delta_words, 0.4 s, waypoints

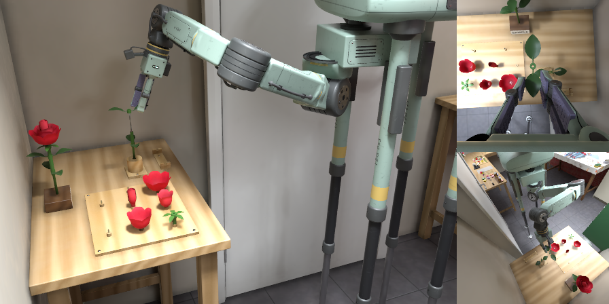R -255 399 1233, -36 93 -11, -30 0 95, 28. Base. Camera 635, -1 41 91, 100 1 0

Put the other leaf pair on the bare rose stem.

R left 14 down 11 away 61 ccw 3 close 3 B500500500
